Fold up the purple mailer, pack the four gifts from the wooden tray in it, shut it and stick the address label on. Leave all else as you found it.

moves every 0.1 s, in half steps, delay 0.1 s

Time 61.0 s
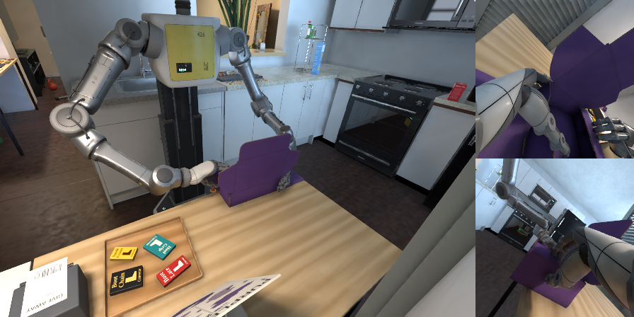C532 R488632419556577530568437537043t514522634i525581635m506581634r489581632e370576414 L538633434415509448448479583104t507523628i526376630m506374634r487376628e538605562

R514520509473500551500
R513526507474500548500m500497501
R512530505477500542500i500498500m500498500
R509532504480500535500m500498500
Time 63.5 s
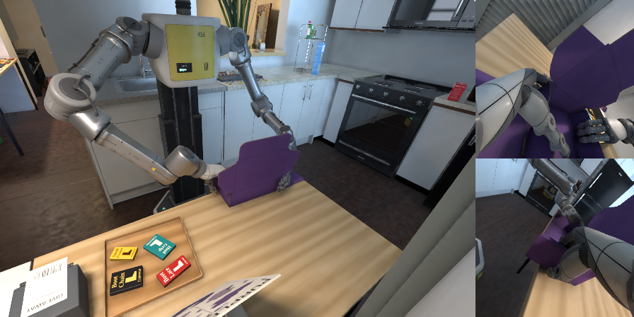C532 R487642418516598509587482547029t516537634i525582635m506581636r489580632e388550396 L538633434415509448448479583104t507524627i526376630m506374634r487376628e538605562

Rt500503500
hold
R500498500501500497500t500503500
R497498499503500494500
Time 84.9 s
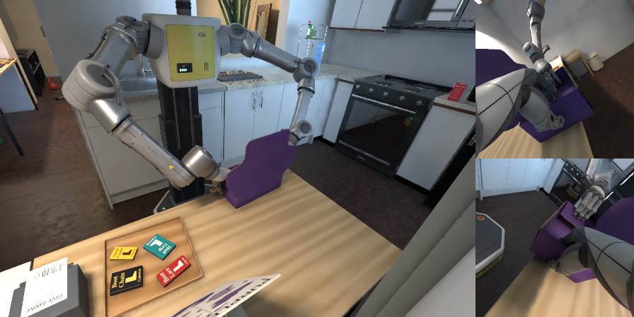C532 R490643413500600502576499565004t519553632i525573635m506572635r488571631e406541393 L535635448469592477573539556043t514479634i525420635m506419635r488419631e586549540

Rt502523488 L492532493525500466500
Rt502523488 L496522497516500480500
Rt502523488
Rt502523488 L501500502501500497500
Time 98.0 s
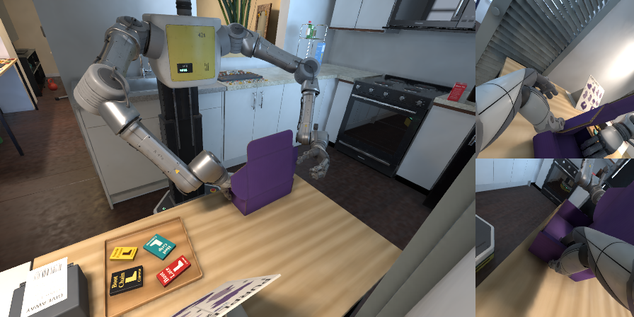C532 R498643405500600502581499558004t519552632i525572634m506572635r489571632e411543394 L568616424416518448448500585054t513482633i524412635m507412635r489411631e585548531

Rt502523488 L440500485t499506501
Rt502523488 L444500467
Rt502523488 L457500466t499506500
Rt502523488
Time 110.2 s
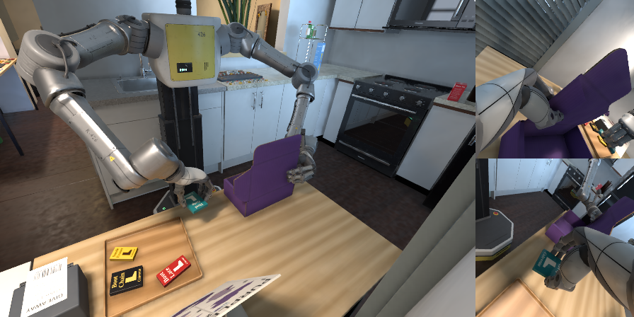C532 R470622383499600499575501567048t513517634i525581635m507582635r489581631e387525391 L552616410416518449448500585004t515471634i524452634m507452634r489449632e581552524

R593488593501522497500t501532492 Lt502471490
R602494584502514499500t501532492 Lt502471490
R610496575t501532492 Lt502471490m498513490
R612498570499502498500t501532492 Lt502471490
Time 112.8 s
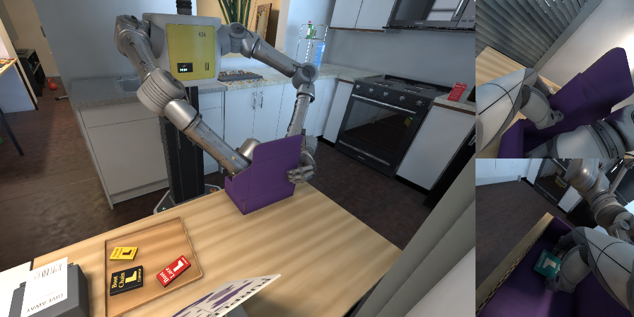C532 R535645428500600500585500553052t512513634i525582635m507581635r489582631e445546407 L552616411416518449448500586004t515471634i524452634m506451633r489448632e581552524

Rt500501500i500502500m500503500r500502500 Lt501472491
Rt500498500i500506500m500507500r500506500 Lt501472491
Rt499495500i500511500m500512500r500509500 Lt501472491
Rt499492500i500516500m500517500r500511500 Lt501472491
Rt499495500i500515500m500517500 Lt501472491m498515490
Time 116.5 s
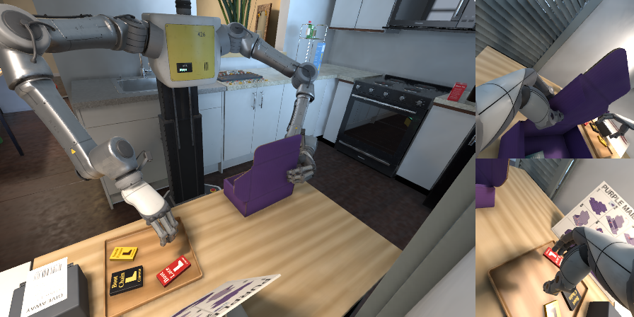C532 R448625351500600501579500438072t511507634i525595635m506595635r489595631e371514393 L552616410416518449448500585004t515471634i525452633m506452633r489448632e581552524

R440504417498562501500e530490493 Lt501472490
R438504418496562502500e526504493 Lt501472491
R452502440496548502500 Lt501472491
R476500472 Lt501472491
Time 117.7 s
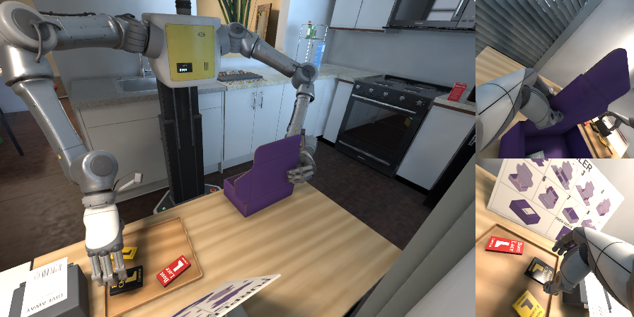C532 R432627330500600500534500406072t511507634i525595635m506595635r489595631e376512392 L552616410416518449448500585004t515472634i525452633m506452633r489448632e581552524

R508562498e512574498 Lt501471490m498513491
R504566498 Lt501471491
R501556502 Lt501471491
R499544503 Lt501471491
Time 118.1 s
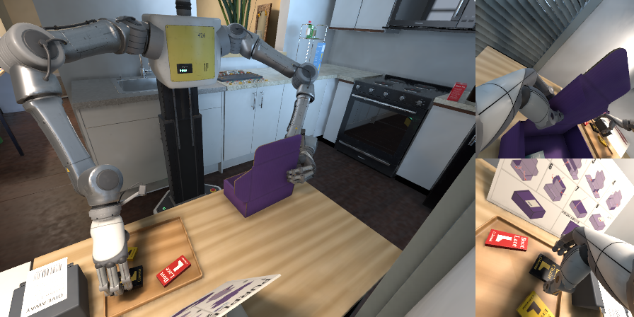C532 R433638329500600500534500406071t511507634i525595635m506594635r489595631e377524392 L552616410416518449448500585004t515471634i525452633m506452633r489448632e581553525

R499526503 Lt501471490
Lt501471490
Lt501471490
R499498503 Lt501471490
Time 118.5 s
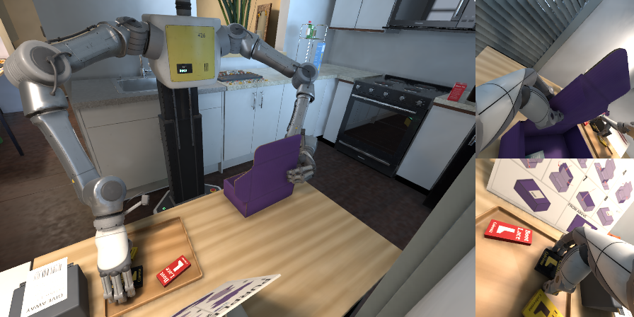C532 R433645329500600500534500406071t511507634i525595635m506594635r489595631e377530393 L552616410416518449448500585004t515471634i525452633m506452633r489448632e581553525

Lt501471490
Lt501472491
Lt501472491
R500498500 Lt501471490
Lt501471490
Lt501471490
Lt501472491i495514493
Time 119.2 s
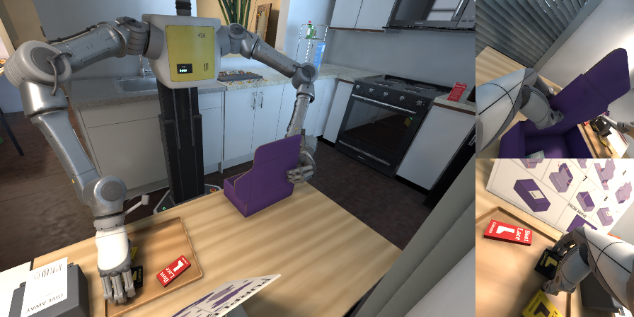C532 R433645329500600500534500406071t511507634i525595635m506594635r489595631e377531393 L552616410416518449448500585004t515471634i525452633m506452633r489448632e581553525

Rm500501500 Lt501472491
Rt500502500i500498500m500498500r500498500 Lt501472491
Rt501505500i500495500m500495500r500495500 Lt501471490i496513493
Ri500495500r500495500 Lt501471490
Rt501505500i500495500m500495500r500495500 Lt501471490
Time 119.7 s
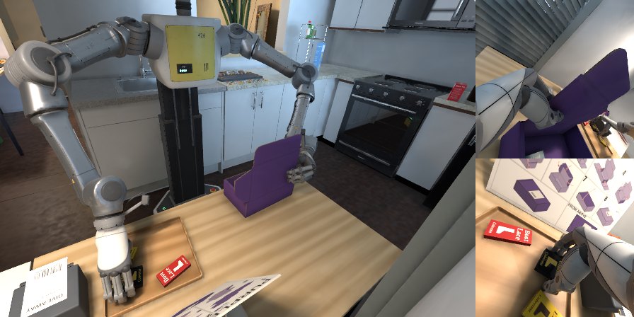C532 R433645329500600500534500406067t512509634i525592635m506592635r489592631e377531393 L552616410416518449448500585004t515471634i524452633m506452633r489448632e581553525

Rt501505500i500495500m500495500r500495500 Lt501471490
Ri500495500m500495500r500495500 Lt501472490
Rt501504500i500495500m500495500r500495500 Lt501472490
Rt501504500i500495500m500495500r500495500 Lt501472490
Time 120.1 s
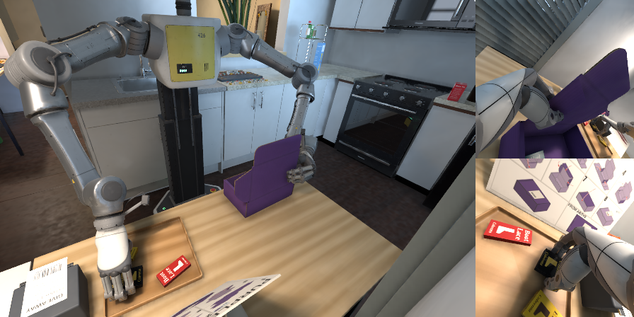C532 R433645329500600500534500406055t513515634i525586635m506586635r489586631e377531393 L552616410416518449448500585004t515471634i524452634m506452633r489448632e581553525

Rt500499500i500495500m500501500r500495500 Lt501472491
Rt500507500i500497500m500499500r500499500 Lt501472491
Rt501520497i499492499m500496499r500498500 Lt501472491
Rt503532493i499486497m500491498r500497500 Lt501472491
Rt503532493i499484497m500491498r500496499 Lt501472491
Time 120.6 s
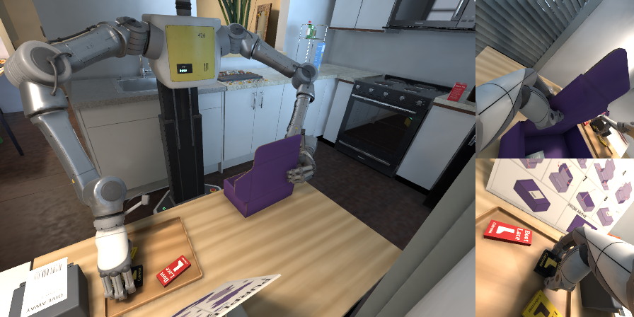C532 R433645329500600500534500406051t513516634i525583636m506583635r489583631e377531393 L552616410416518449448500585004t515471634i524452633m506452633r489448632e581553525

Rt503533492i499481496m500489497r500495499 Lt501472491
Rt503532492 Lt501472491
Rt503532492m500489498 Lt501471491
Rt503532492 Lt501471491
R501492502t503532492 Lt501471491
R499468503t503532492 Lt501471491
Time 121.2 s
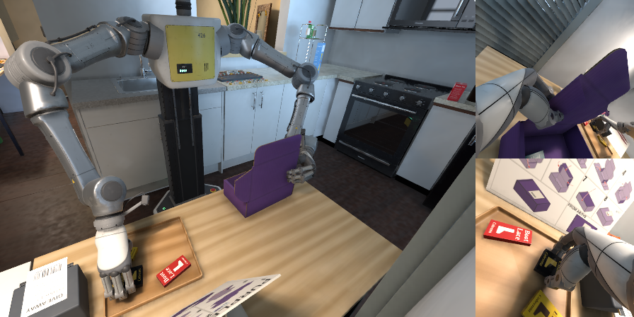C532 R433645329500600500534500406049t513517634i525583635m507583635r489583631e377531393 L552616410416518449448500585004t515471634i524452633m506452633r489448632e581553525

R503440505500494500500t503533492 Lt501471491
R516418526500474500500t503533492 Lt501471490
R533414546500452500500t503533492 Lt501471490
R546426564500440500500t503533492 Lt501471490
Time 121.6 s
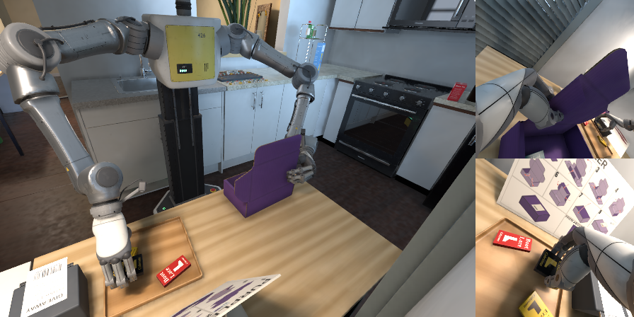C532 R436633332500600499545499411049t513517634i525583635m507583635r489583631e374522393 L552616410416518449448500585004t515471634i524452633m506452633r489448632e581553525

R556446575503436501500t503533492 Lt501472491
R563470584503434501500t503533492 Lt500472491
R569486590502434499500t503533492 Lt500472491i496513494
R570492594502434499500t503533492 Lt500472491
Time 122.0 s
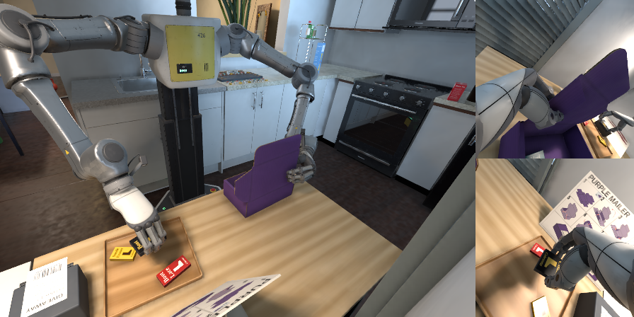C532 R447623347499600499579500439049t513517634i525583635m507583635r489583631e370514394 L552616410416518449448500585004t515471634i524452634m506452633r489448632e581553525

R571492596502432499500t503533492 Lt500472490
R571492596502434499500t503533492 Lt500471490
R570494597503434501500t503533492 Lt500471490
R571492596503434501500t503533492e552516488 Lt500471490e496502493
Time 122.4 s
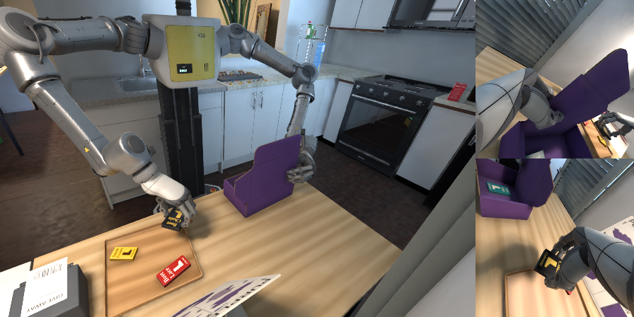C532 R461622365500600499598500481049t513517634i525583635m507583635r489583631e373515393 L552616410416518449448500585004t515472634i524452633m506452633r489448632e581553525

R570492594503434501500t503533492e558518490 Lt500471490
R570494594502434499500t503533492e565518490 Lt500471490
R571492596502434499500t503533492e580512489 Lt500471490
R573492595502436499500t503533492e587514492 Lt500471490
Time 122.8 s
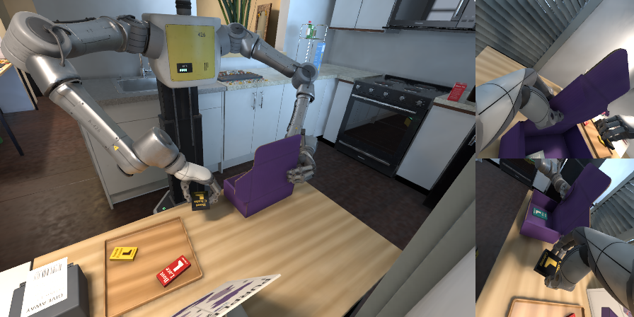C532 R476621384500600499596500527049t513517634i525583635m507583635r489583631e384517391 L552616410416518449448500585004t515472634i524452633m506452633r489448632e581553524

R576492591501444502500t503533492e591514497 Lt500471490
R591494581501466502500t503533492e602512500 Lt500471490e497500490
R603496574t503533492e606508507 Lt500471490
R611496568t503533492e611506513 Lt500471490
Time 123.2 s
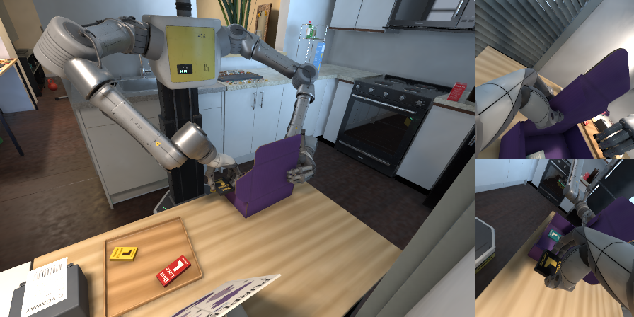C532 R493620401500600499583501556049t513517634i525583635m507583635r489583631e402519390 L552616410416518449448500585004t515472634i524452633m506452633r489448632e582553525

R606504566t503533492e605516519 Lt500471490
R586518554t503533492e586530520 Lt500471490
R557540540t503533492e562548519 Lt500471490
R528562519t503533492e536564517 Lt500471490
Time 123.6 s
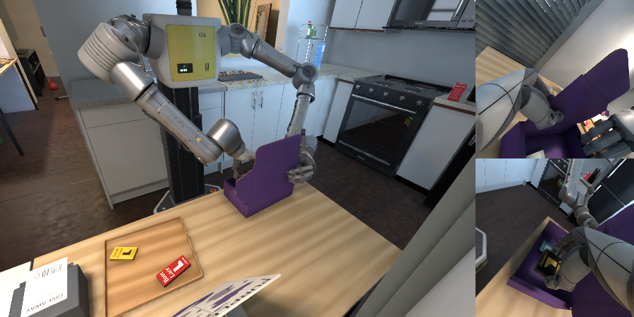C532 R512623413499600500583501556049t513517634i525583635m507583635r489583631e422520393 L552616411416518449448500585004t515472634i524452633m506452633r489448632e581552524

R507576505t503533492e517576516 Lt500471490
R496580502t503533492e508580516 Lt500471490
R494574501t503533492e504574516 Lt500471490
R496556502t503533492e503558514 Lt500471490
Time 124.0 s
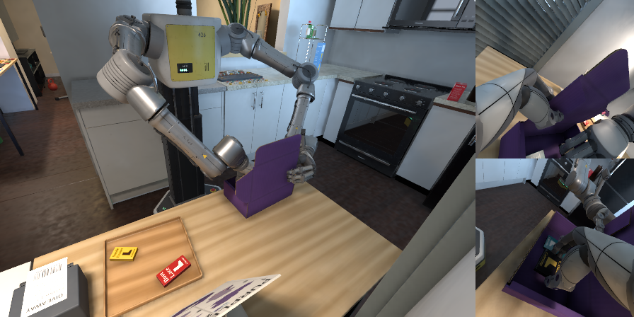C532 R515638414499600500583501556049t513517634i525583635m507583635r489583631e428533396 L552616410416518449448500585004t515472634i524452633m506452633r489448632e581552524

R497538499499500498500t503533492e504542512 Lt500471490
R498516501t503533492 Lt500471490
Rt503533492 Lt500471490
Rt503533492 Lt500471490
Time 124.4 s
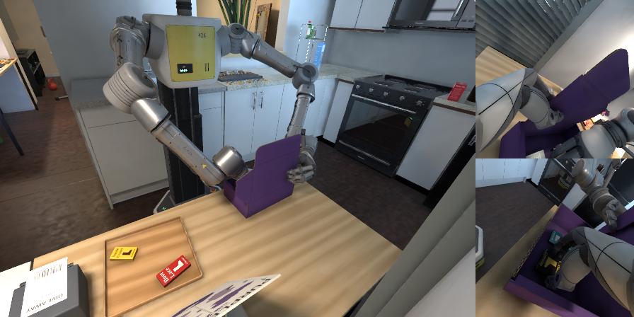C532 R515645414500600500583500556049t513517634i525582635m507583635r489583631e428541398 L552616411416518449448500585004t515472634i524452633m506452633r489448632e581552524

Rt503533492 Lt500471490
R496500502t502523496i498487498m499493499r500497500 Lt500471490
Rt500507500i500496500m500498500r500499500 Lt500471490
Rt500499500i500501500m500501500r500501500 Lt500471490
Lt500471490
Ri500501500m500501500r500501500 Lt500471490
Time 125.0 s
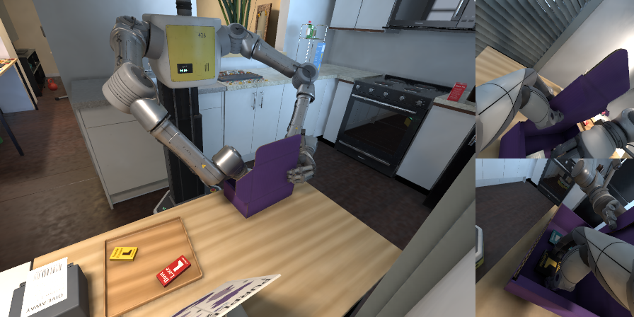C532 R515645414500600500583500556053t513515634i525583635m507583635r489583631e428541398 L552616411416518449448500585004t515472634i524452633m506452633r489448632e581553524

Rt500501500i500502500m500502500r500502500 Lt500471490
Rt500498500i500504500m500504500r500504500 Lt500471490
Rt499496499i500507500m500507500r500505500 Lt500471490
Ri500508500m500507500 Lt500471490
Rt500499500m500506500 Lt500471490
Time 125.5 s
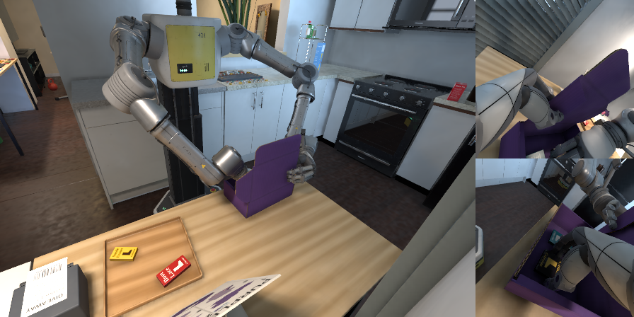C532 R515645414500600500583500556060t512512634i525587635m507588635r489588631e428541398 L552616411416518449448500585004t515472634i524452633m506452633r489448632e581553524

R498500501t500501500i500504500 Lt500471490i496512494
Rt500502501 Lt500471490
R498494501m500502501 Lt500471490
R498474501t500501500m500501501 Lt500471490
R498448501i499499500m500499501 Lt500471490
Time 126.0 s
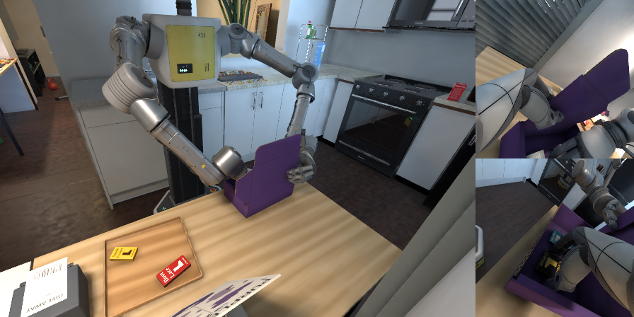C532 R515645414500600500583500556064t512512634i525592635m507592635r489589631e428541398 L552616411416518449448500585004t515472634i524452633m506452633r489448632e581553524

R498414501i500497500m500497500 Lt500471490
R490396498i500496500m500497500 Lt500471490
R461404482 Lt500471490
R429430465 Lt500471490
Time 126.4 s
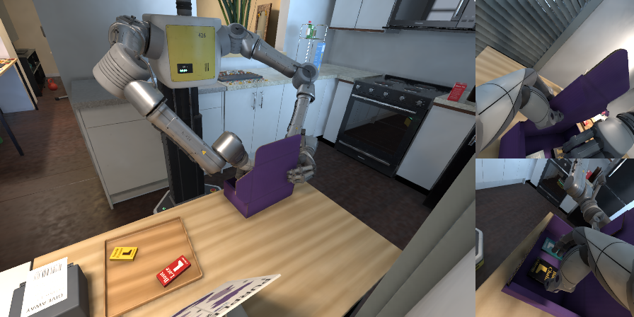C532 R514630414500600499583500556061t512513634i525590635m507590636r489589631e426527395 L552616411416517449448500585004t515472634i524452633m506452633r489448632e581552524

R404462447 Lt500471490
R394486437 Lt500471490
R389498432 Lt500471490
R394498437501506502500 Lt500471490
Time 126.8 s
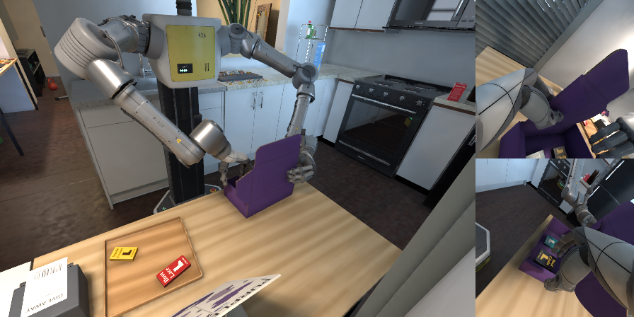C532 R498620404500600499583500555060t512513634i525589635m507589636r489589631e409519390 L552616411416518449448500585004t515472634i524452633m506452633r489448632e581552524

R410498442501528502500 Lt500471490
R424498447500552500500 Lt500471490
R432500450500564500500 Lt500471490
R432500448500568500500 Lt500471490
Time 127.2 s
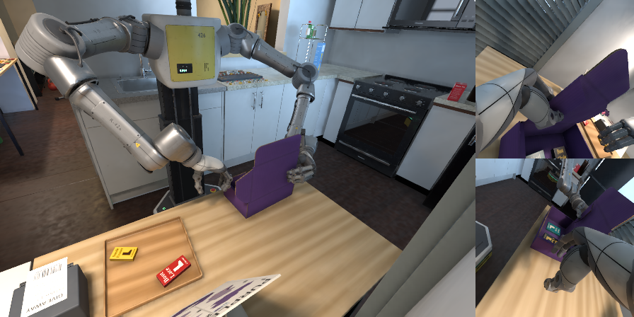C532 R479620392500600500592500539060t512513634i525589635m507589636r489589631e390517390 L552616410416518449448500585004t515472634i524452633m506452633r489448632e581552524

R432498448500566500500 Lt500471490
R432498450500566500500 Lt500471490
R434498449500566500500 Lt500471490
R434500449498566501500 Lt500471490
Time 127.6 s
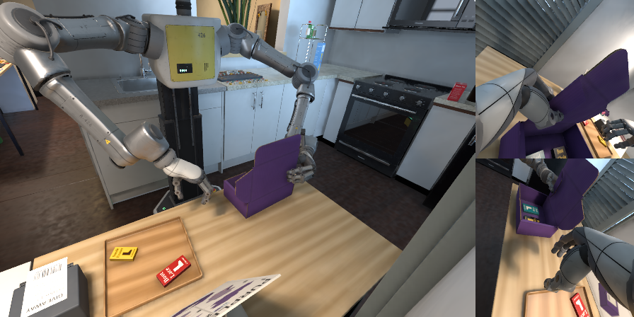C532 R466620381500600500600500493060t512513634i525589635m507589636r489589631e376513392 L552616410416518449448500585004t515472634i524452633m506452633r489448632e581552524

R434502449498566501500 Lt500471490
R435506451498566501500 Lt500471490
R434510449498568501500e488492504 Lt499471490
R435512451498566501500e488506504 Lt499471490
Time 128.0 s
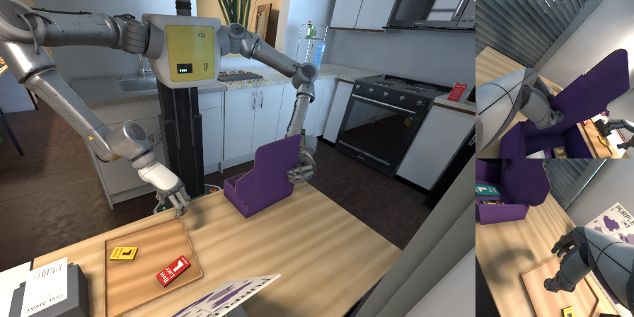C532 R452621370500600500586500448060t512513634i525589635m507589636r489589631e369509394 L552616410416518449448500585004t515472634i524452633m506452633r489448632e581553524

R434512449498566501500e474518507 Lt499471490
R432514450498566501500e474524507 Lt499471490
R435514451498566501500 Lt499471490
R437514450498566501500 Lt499471490
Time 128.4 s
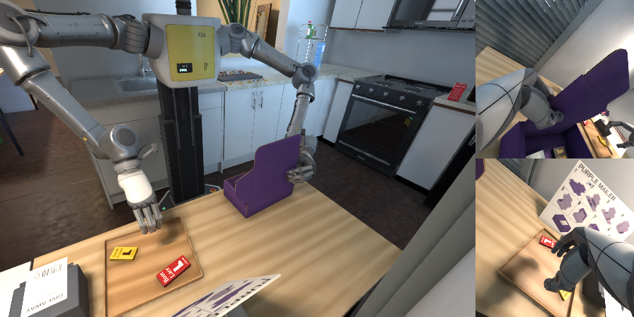C532 R439624360501600501553500415060t512513634i525589635m507589636r489589631e363511396 L552616410416518449448500585004t515472634i524452633m506452633r489448632e581552524

R437512450498568501500 Lt499471490
R442512454498562501500 Lt499471490
R465506473498538501500e517504493 Lt499471490i496511494
R488500490e515502494 Lt499471490
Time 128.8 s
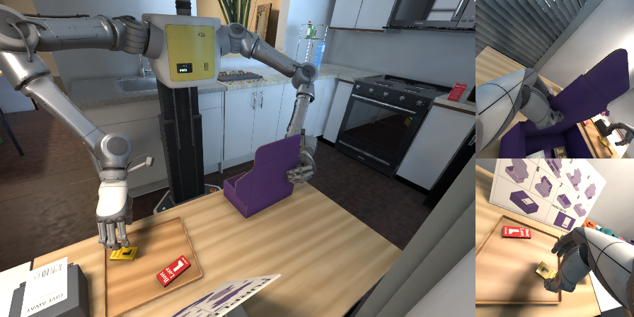C532 R426627349501600500509500400060t512513634i525589635m507589636r489589631e362514396 L552616410416518449448500585004t515472634i524452633m506452633r489448632e581552524

Re513500495 Lt499471490i496512494
Lt499471490
Lt499471490
Lt499472490i497512494
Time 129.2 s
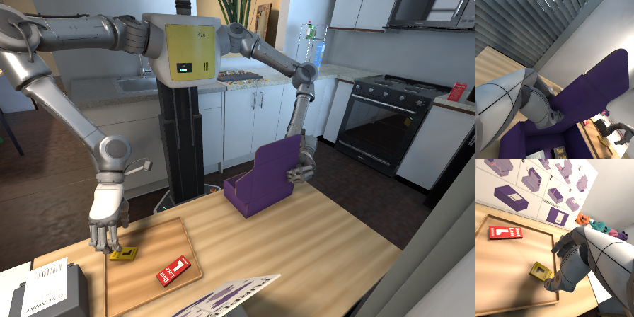C532 R424627348501600500503500400060t512513634i525589635m507589636r489589631e364514396 L552616410416518449448500585004t515471634i524452634m506452633r489448632e581552524

Lt499472490
Rm500499499 Lt499472490
R501516502t500502500i500499500r500498500 Lt499472490
R500542500t500507500i500496500m500498500 Lt499472490
R500562500t500502500i500498500 Lt499472490
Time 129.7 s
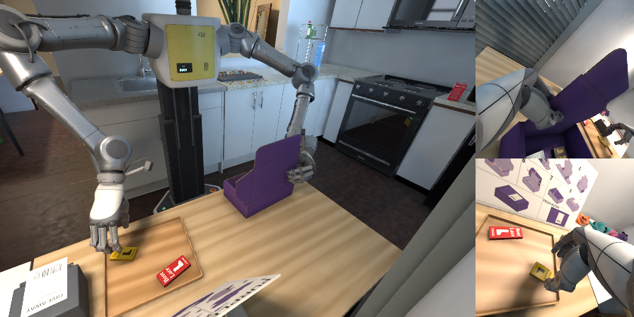C532 R424628348500600500503500400059t512513634i525588635m507588635r489589631e364515396 L552616410416518449448500585004t515471634i523452634m506452633r489448632e581552524

R500566500t500504500i500498500 Lt499472490
R501558502t500498500i500501500e527546495 Lt499472490
R499544503e520538496 Lt499472491i498511495
R499524503 Lt499472491
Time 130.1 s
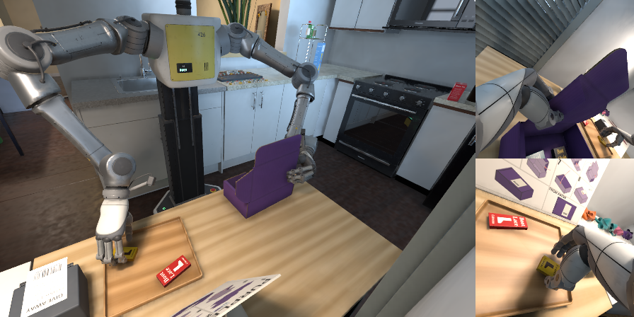C532 R425641347500600500503500400053t513517634i525586635m506587635r489587631e368525395 L552616410416518449448500585004t515471634i523452634m506452633r489448632e581552524

Lt499472491
Lt498472491
Lt498471490
Lt498471490
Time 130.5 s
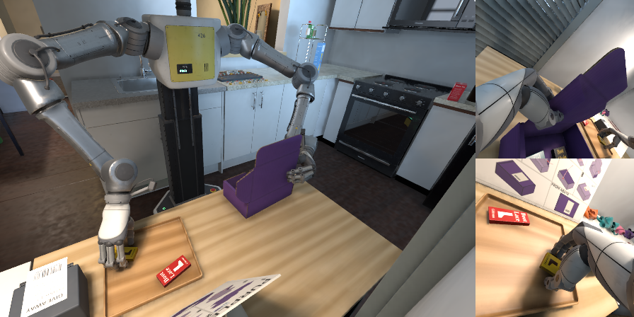C532 R424645347500600500503500400055t513515634i525587635m506587635r489587631e369527395 L552616410416518449448500585004t515472634i521452633m506452633r489448632e582553524

Rt501504500i500496500m500496500r500496500 Lt498471490i500510495
Rt501505500i500495500m500495500r500495500 Lt498471490
Ri500495500m500495500r500495500 Lt498472491
Rt501504500i500495500m500495500r500495500 Lt498472491
Rt501503500i500495500m500495500r500495500 Lt498471490
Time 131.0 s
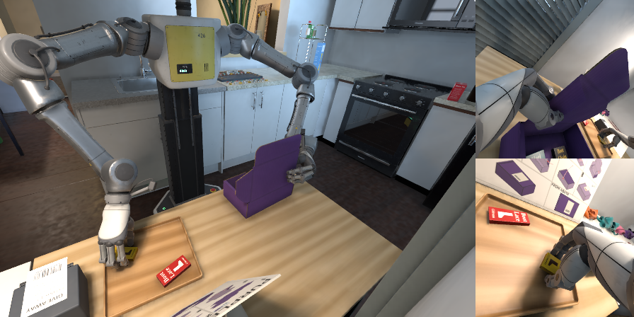C532 R425645347500600500503500400046t514520634i525582635m506582635r489582631e369527395 L551616410416518449448500585004t515472634i525452633m506452633r489448632e582553524

Rt501503500i500495500m500495500r500495500 Lt498471490
Rt500503500i500495500m500495500r500495500 Lt498471490
Rt501503500i500495500m500495500r500495500 Lt498471491
Rt501503500i500495500m500495500r500495500 Lt498471491
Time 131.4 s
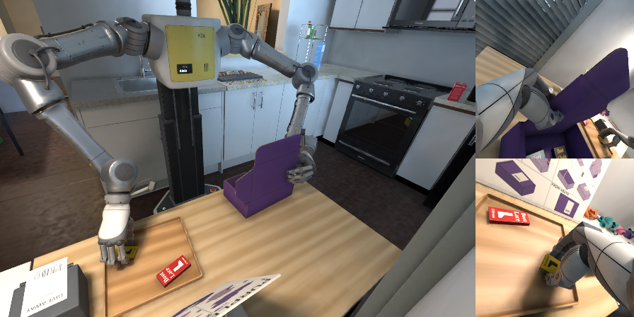C532 R424645347500600500503500400037t514523634i525576635m506576635r489576631e369527395 L552616410416518449448500585004t515472634i525452633m506452633r489448632e582553524

Rt500501500i500499500m500499500r500495500 Lt498471491i495510495
Rt501514497i499494498m500498498r500498499 Lt498471490
Rt502526493i499488496m500495497r500497499 Lt498471490
Rt503533490i498484495m500492497r500495499 Lt498471490i494510495
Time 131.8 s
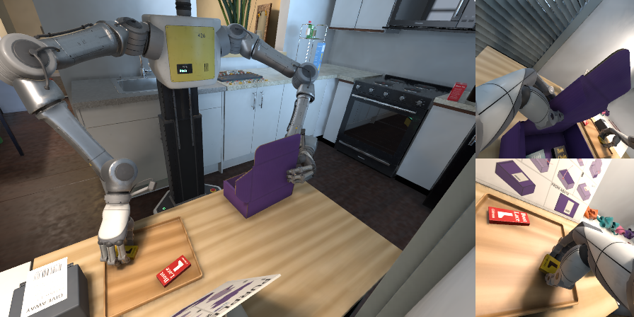C532 R424645347500600500503500400034t514524634i525573635m506574635r489573631e369527395 L552616410416518449448500585004t515472634i526453633m506452633r489448632e582553524

Rt503531491r500496499 Lt498471490
Rt503531491i498483495m500491498r500495499 Lt499471490
Rt503530490 Lt499471490i494511494
Rt503531490 Lt499471490
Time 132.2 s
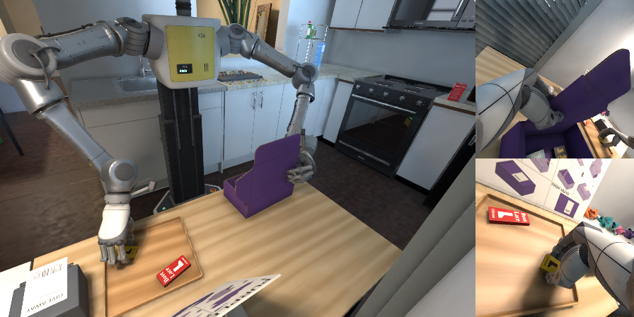C532 R424645347500600500503500400033t514525634i525573635m507574635r489573632e369527395 L552616410416518449448500585004t515472634i526453633m506452633r489448632e582553524

Rt503531490 Lt499471490
Rt503530490 Lt499471491i496511495
R499482503t502530490 Lt499471491
R501454502t502530490r500494498 Lt499471490
